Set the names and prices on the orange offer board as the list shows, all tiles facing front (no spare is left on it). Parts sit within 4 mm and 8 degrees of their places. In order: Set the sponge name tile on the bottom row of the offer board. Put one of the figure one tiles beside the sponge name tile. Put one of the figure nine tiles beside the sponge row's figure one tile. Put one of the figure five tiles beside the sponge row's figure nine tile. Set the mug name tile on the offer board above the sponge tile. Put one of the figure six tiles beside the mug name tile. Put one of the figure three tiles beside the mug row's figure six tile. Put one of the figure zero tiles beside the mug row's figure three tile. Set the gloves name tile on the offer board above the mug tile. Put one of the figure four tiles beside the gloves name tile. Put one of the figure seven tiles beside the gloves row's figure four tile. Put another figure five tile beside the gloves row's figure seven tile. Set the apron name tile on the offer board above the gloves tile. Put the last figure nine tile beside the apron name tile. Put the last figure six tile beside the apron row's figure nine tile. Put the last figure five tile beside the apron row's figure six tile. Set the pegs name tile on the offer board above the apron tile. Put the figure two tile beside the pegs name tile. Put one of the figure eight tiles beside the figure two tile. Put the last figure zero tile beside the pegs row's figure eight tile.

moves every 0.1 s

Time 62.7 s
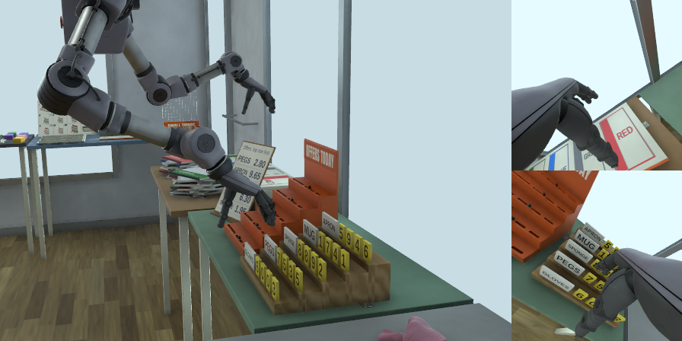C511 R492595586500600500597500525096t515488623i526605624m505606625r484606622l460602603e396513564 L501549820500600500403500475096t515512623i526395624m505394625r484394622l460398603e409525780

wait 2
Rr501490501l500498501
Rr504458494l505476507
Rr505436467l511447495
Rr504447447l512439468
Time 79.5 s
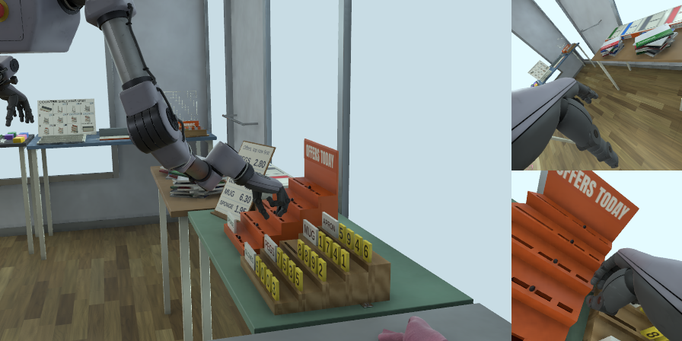C511 R512604637517598511595480524020t515529625i522564626m505564625r489540566l473538559e444534558 L291549755500600500476500403096t515512623i526395624m505394625r484394622l460398603e282525655

R529495458497500500500
R530494457497500500500
R530494457497500499500
R530495457497500499500
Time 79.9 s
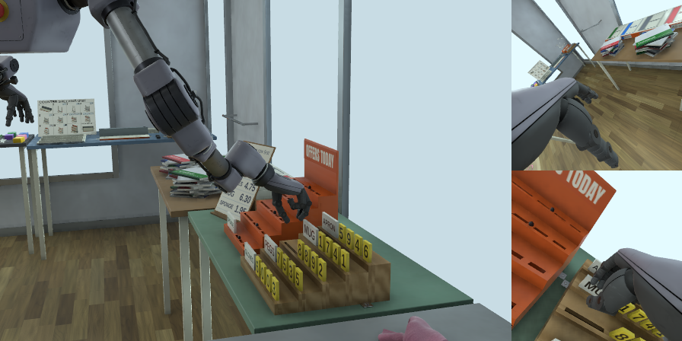C511 R523602620518598508595481525020t515529625i522564626m505564625r489540566l473538559e457523546 L291549755500600500476500403096t515512623i526395624m505394625r484394622l460398603e282525654

R529495457
R527495460499501500500
R524496465499501500500
R520499472499500499500
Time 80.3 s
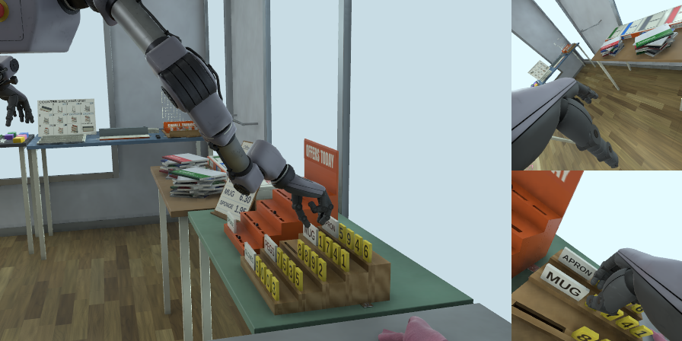C511 R536600601518598505595481525020t515529625i522564626m505564625r489540566l473538559e467510538 L290549755500600500476500403096t515512623i526395624m505394625r484394622l460398603e282525654

R515503478
R508512487
R504518494
R500518499
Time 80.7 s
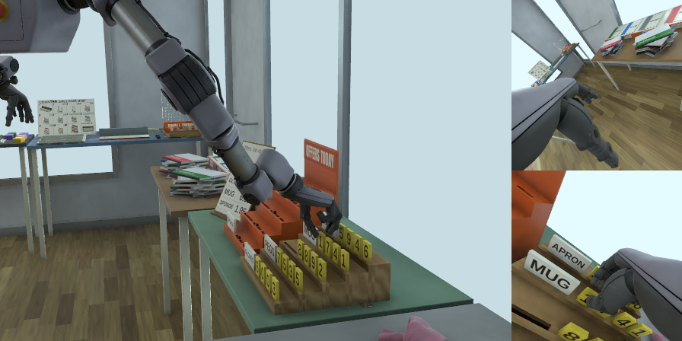C511 R540605596519598505595481525020t515529625i522564626m505564625r489540566l473538559e466511540 L290549755500600500476500403096t515512623i526395624m505394625r484394622l460398603e282525654

R500513500
R500507500
hold
R500500500
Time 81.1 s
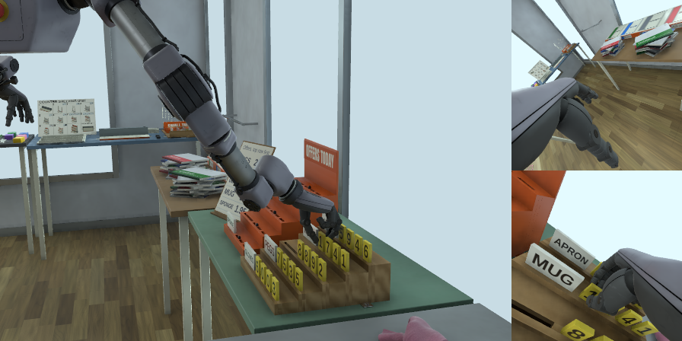C511 R540608596519598505595480525020t515529625i522564626m505564625r489540566l473538559e464515542 L290549755500600500476500403096t515512623i526395624m505394625r484394622l460398603e282525654

hold
hold
R499500500t500504500i500496500m500497500
R499501500t500505500i499494500m500496500
Rt500505500m500495500
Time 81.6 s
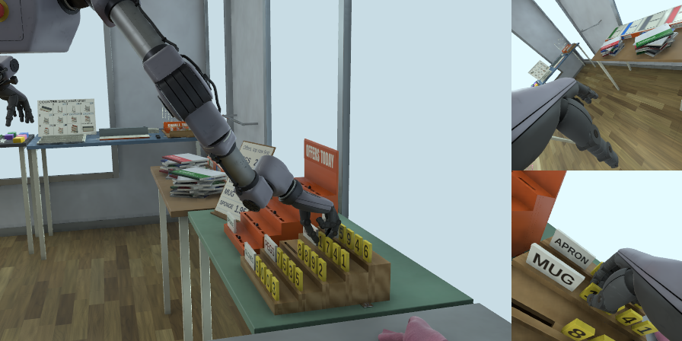C511 R540608596519598505595480525013t515533625i522560626m505562625r489540566l473538559e464515542 L290549755500600500476500403096t515512623i526395624m505394625r484394622l460398603e282525654

Rt500505500i499494500m500495500
Rt500505500i499494500m500495500
Rt500505500i499494500m500495500
Rt500501500m500495500
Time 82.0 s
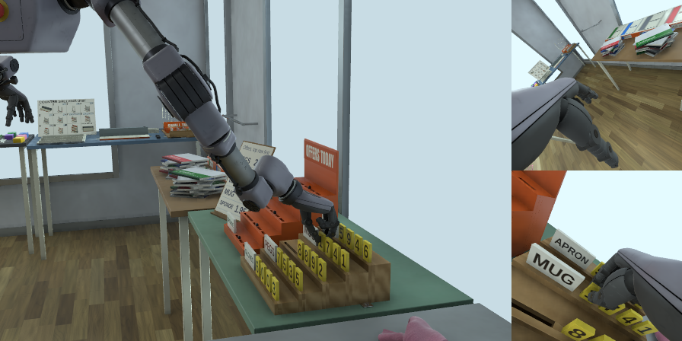C511 R540608596519598505595480525005t515536625i521555626m505556625r489540566l473538559e464515542 L290549755500600500476500403096t515512623i526395624m505394625r484394622l460398603e282525654

R500499500i500499499m500498500
R500494500t502518494i499490496m500494497r500500499l500500499
R500487499t504535483i499483492m500487492r500500497l500500497
R501478500t507544473i498476488m500482488
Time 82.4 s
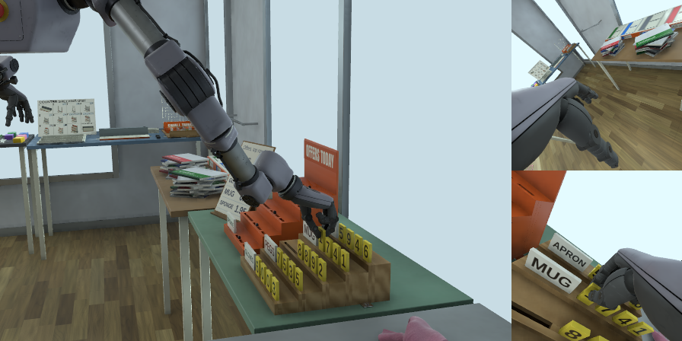C511 R539604596519598505595480525001t514538624i521554626m505555625r489540564l473538557e466512540 L290549755500600500476500403096t515512623i526395624m505394625r484394622l460398603e282525654

R500471501t507542475r500500497
R498468503i498475487m500481488r500500497l500500498
R494471506501500499500l500500498
R487481514502500498500r500500497l500500498
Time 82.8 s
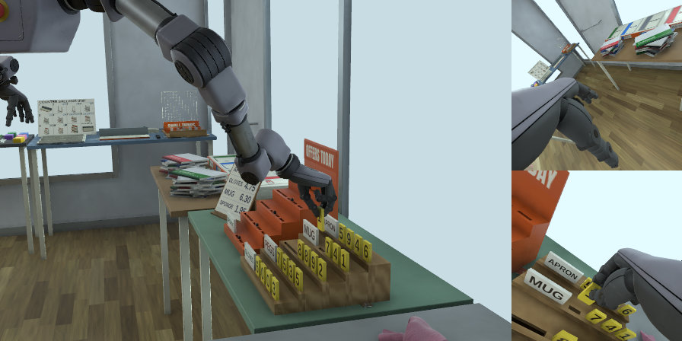C511 R538592598520598506595479525000t514539624i521554626m505555625r489540561l473538555e474498535 L291549755500600500476500403096t515512623i526395624m505394625r484394622l460398603e282525654

R480491522502500497500r500501497l500501498
R474502529503501496500
R470509534504501494500r500501497l500501498
R467514537505500492500
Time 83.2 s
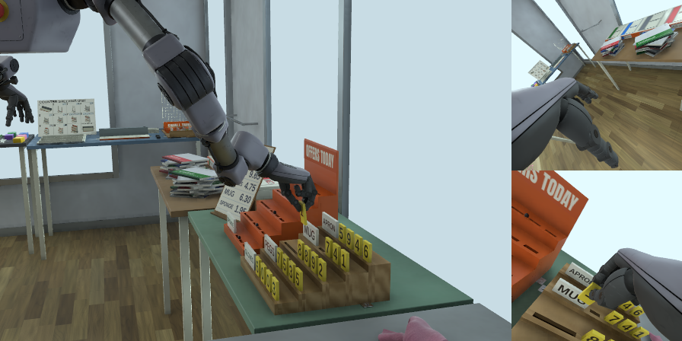C511 R526592612528595511593471522000t514539624i521554626m505555625r488542557l473539553e465509536 L290549755500600500476500403096t515512623i526395624m505394625r484394622l460398603e282525654

R466515538506500491500
R466515537506501491500r500501499l500501499
R467515536507501491500
R466516537507501491500
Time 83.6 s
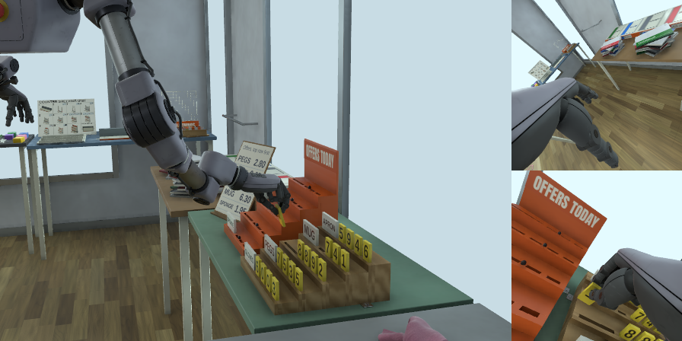C511 R511599628541589519588456517000t514539624i521554626m505555625r488542556l472540552e445529546 L290549755500600500476500403096t515512623i526395624m505394625r484394622l460398603e282525654

R467515536506500492500
R467514537506500492500
R467515537506500492500
R467515537505500493500
